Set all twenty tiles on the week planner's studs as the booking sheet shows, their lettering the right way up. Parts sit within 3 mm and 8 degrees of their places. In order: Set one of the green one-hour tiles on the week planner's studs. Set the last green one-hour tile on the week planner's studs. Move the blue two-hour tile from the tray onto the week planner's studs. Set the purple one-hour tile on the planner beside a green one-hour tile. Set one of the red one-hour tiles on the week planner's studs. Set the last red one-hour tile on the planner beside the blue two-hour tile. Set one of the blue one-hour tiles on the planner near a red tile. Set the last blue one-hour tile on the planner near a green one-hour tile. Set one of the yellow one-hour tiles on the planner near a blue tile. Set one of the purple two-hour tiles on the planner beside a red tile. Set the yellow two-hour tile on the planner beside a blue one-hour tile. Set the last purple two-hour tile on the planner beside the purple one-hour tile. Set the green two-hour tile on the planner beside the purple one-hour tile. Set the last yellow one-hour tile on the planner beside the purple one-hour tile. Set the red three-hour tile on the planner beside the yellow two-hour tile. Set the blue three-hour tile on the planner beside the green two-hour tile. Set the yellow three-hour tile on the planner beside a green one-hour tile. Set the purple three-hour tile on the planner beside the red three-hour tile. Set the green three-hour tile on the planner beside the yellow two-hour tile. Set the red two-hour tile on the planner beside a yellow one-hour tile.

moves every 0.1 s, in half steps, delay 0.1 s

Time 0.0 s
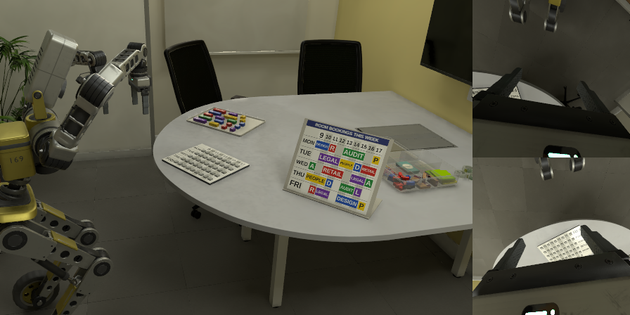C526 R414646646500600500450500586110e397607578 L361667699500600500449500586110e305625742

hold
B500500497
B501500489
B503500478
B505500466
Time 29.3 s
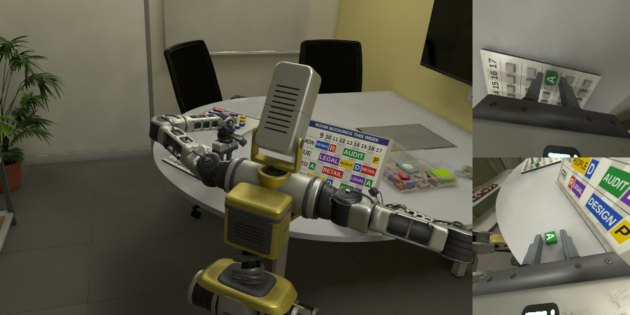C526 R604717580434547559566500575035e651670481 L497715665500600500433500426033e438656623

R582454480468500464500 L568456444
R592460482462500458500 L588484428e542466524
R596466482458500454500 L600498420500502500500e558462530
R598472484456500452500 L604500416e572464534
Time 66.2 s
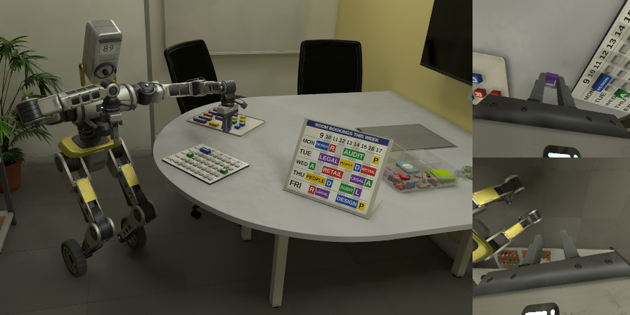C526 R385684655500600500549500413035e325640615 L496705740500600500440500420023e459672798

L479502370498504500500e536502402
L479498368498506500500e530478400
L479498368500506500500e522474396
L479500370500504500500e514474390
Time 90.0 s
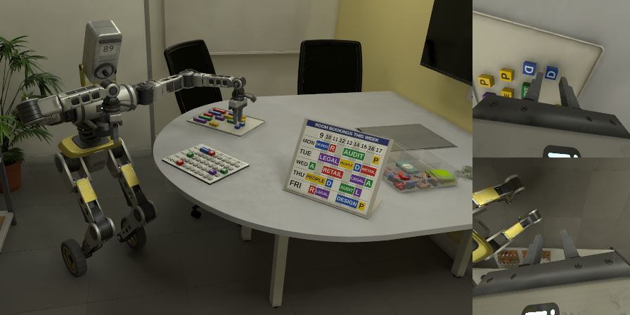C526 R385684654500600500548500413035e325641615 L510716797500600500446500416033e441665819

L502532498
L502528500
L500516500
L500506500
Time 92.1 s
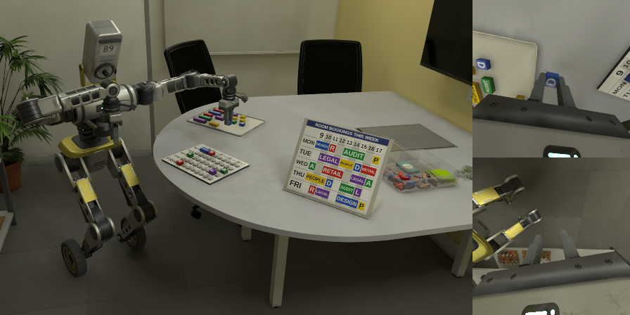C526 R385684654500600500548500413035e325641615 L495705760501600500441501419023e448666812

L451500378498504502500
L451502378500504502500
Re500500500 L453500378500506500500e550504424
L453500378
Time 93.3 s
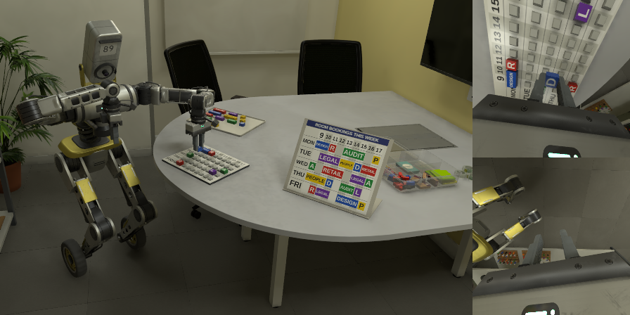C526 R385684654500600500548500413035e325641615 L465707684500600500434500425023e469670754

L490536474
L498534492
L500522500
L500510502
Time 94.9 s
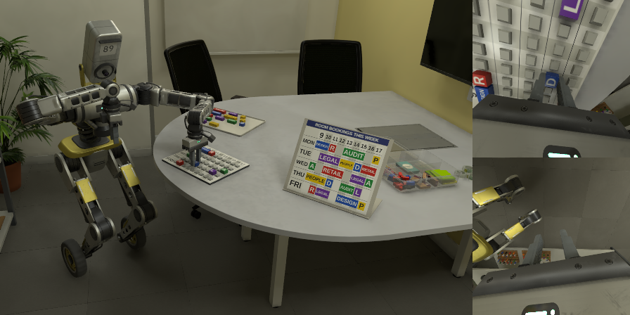C526 R385684654500600500548500413035e325641615 L464721680500600499433500426023e469675752

hold
hold
L500498498
L500486500
L502468502500498500500e502478500
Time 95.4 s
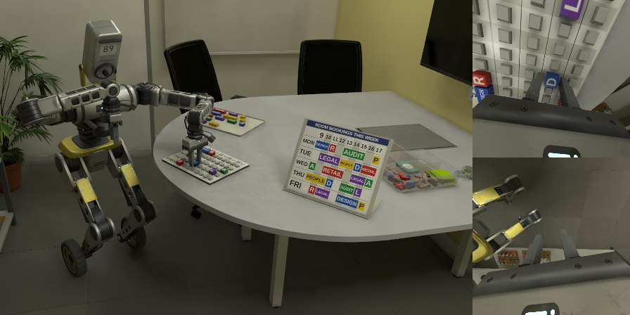C526 R385684654500600500548500413035e325641615 L464721681500600499433500426033e469676752

L508442518500486500500
L518428540500470500500
L530446574500444500500
L544476602500422502500
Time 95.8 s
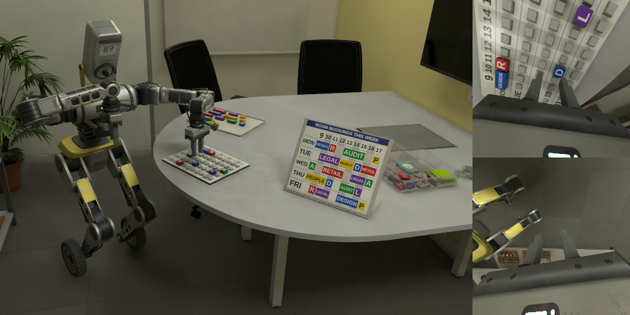C526 R385684654500600500549500413035e325641615 L466709687500600499445499416033e469670756

L551494618500412502500
L551500624502408502500
L551500624502406500500
L551500624502406500500
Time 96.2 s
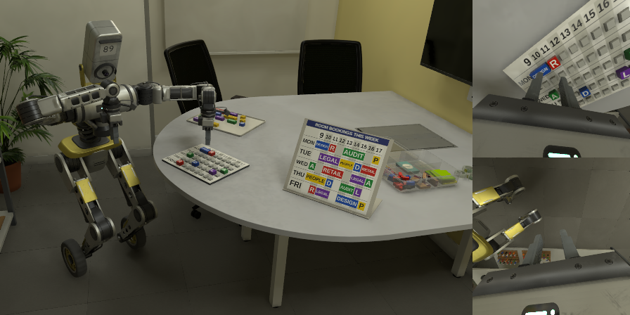C526 R385684654500600500548500413035e325641615 L477707712500600499509499400033e467669779

L551502624500406500500
L551500624500406500500
L553500624500406500500
L553500624502406502500
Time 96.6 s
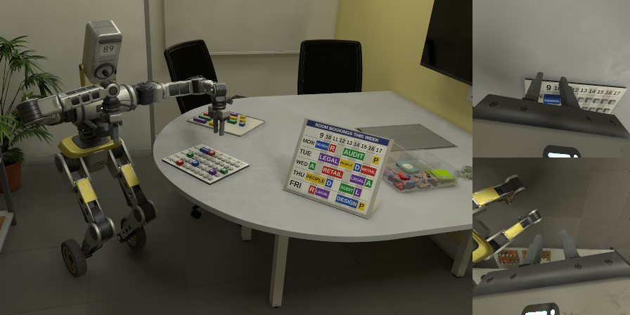C526 R385684655500600500548500413035e325641615 L488707739500600499572499430033e458668801

L553500624502406500500
L551500624500406500500
L551500624500406500500
L551500624500406500500
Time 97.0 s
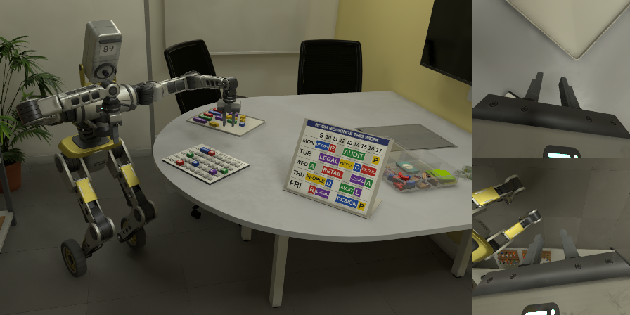C526 R385684654500600500548500413035e325641615 L500707766500600499600500494033e448666813

L553502624502408500500
L553504622502408500500e494504508
L550514614502412500500e502508498
L544524602500422500500
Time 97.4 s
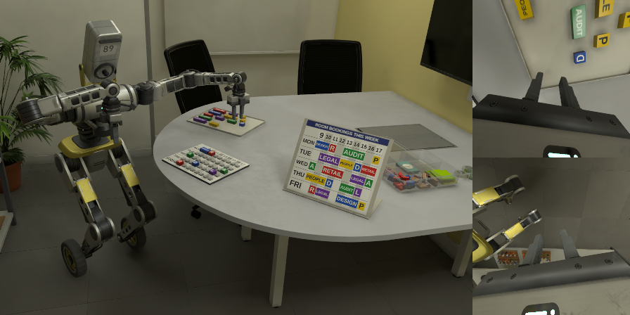C526 R385684655500600500548500413035e325641615 L512708796500600499575501566033e444665816

L530534572502446500500
L518536538502470498500
L508528512
L502516502500498500500
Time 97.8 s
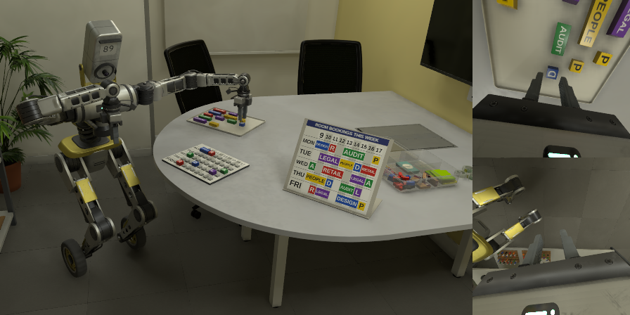C526 R385684654500600500548500413035e325641615 L516715807500600500554500584033e445666816

hold
L502502498
hold
hold
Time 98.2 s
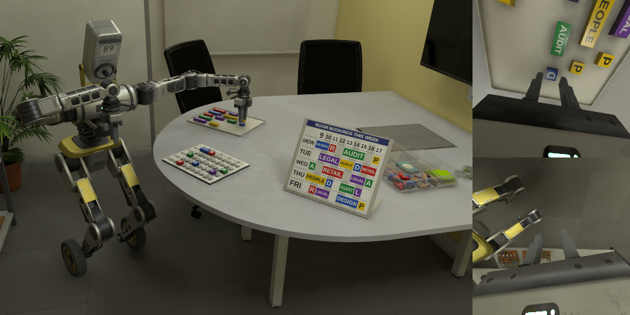C526 R385684654500600500548500413035e325641615 L517716807500600500554500584033e445666815

L500512498500502500500
L500526498
L500532500
L500528502
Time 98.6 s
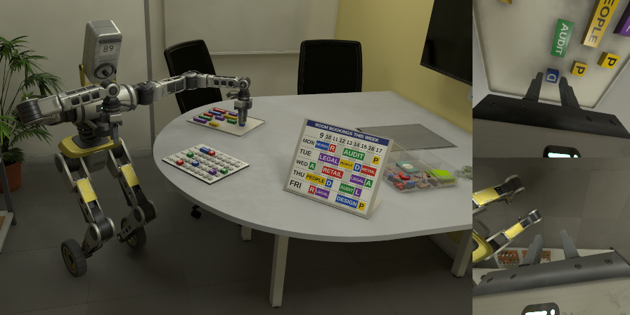C526 R385684654500600500548500413035e325641615 L517720806500600500555500584033e445666815

L500516500
L500506500
hold
hold
L500500500500500500467
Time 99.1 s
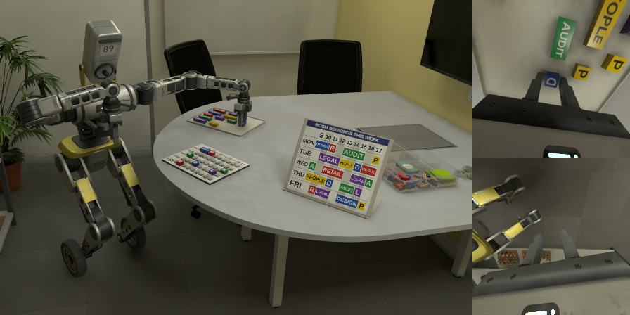C526 R385684655500600500549500413035e325641615 L517723806500600500555500584033e445666815

hold
hold
hold
L500496500
L500484500
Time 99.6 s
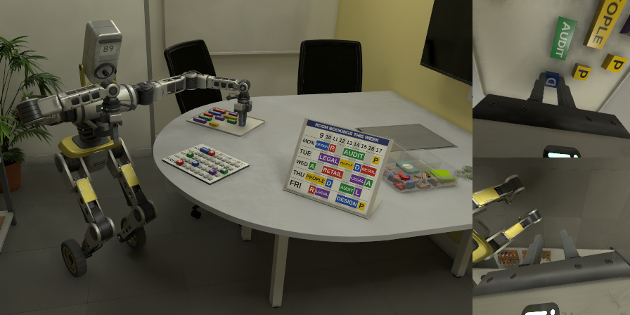C526 R385684654500600500548500413035e325641615 L517723806500600500555500584023e445666815

L500468498500504500500
L496440482500514500500
L492420460500528500500
L486434426502556500500
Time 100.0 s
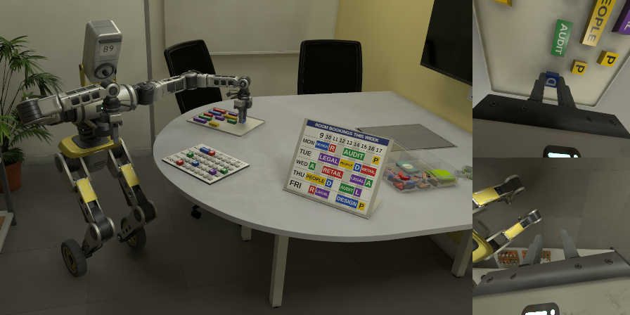C526 R385684655500600500548500413035e325641615 L516715805500600499559500581023e445665815

L478464396502580500500
L477486376500594500500
L475496370498598500500
L475502370500600502500
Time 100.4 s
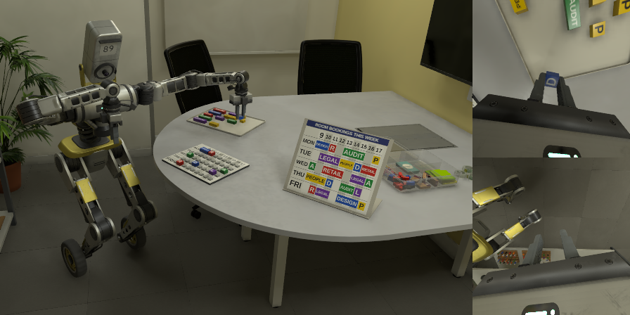C526 R385684654500600500548500413035e325641615 L512706785501600500592499540023e447665813

L473502370500600502500
L475500368500600500500
L475500370498600500500e542506442
Re500496500 L475502370500600500500e542502432
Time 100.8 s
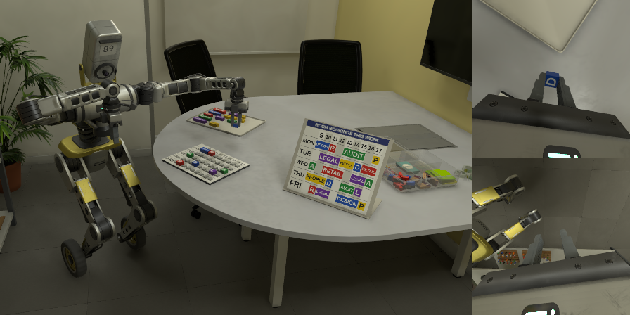C526 R385684655500600500548500413035e325641615 L507706756500600501594500466023e455668804

L475500370500598500500e542504426
L475500370500598500500e538506418
L475500372500600500500
L475500370498600500500
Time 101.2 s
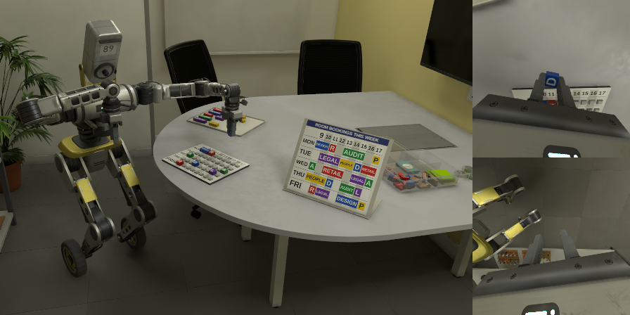C526 R385685654500600500548500413035e325641615 L501706728500600501546500411023e464668788

L475500370498600500500
L475500370500600500500
L477502376500596500500
L480512396498580500500
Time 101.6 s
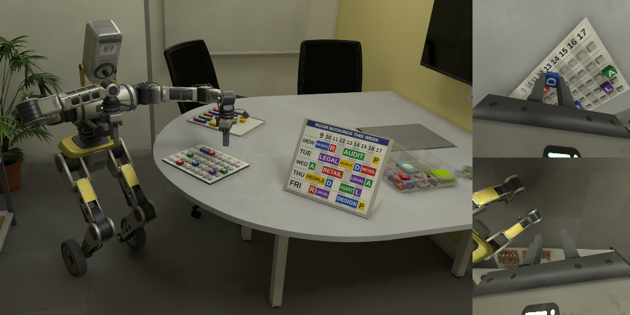C526 R385684655500600500548500413035e325641615 L495706697500600501465501406023e469669758

L484524424498558500500
L492534458500534498500
L498538484
L500528498498502500500
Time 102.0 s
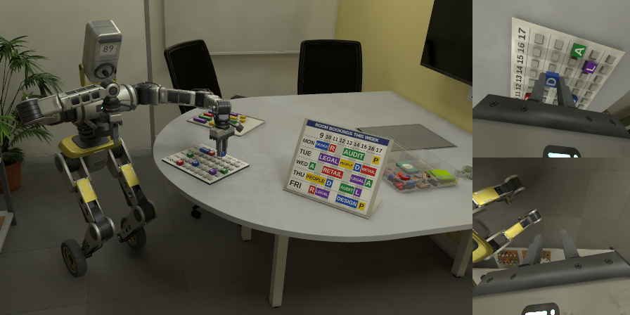C526 R385684654500600500549500413035e325641615 L492710683500600501433501425023e469670749

L500516502
L500506502
hold
hold
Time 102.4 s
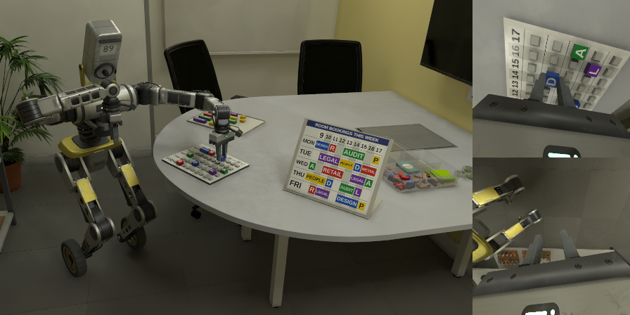C526 R385684655500600500548500413035e325641615 L492715683500600500433500426023e469672750

L500510502
L502520502
L502526502502500500500
L500526500
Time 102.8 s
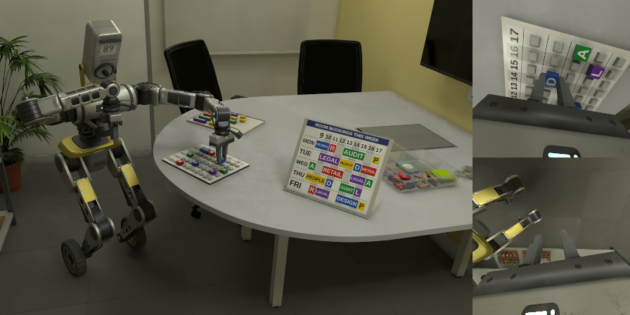C526 R385684655500600500548500413035e325641615 L492718683500600500433500426023e469673750

L500522500
L500514500
L498510502
hold
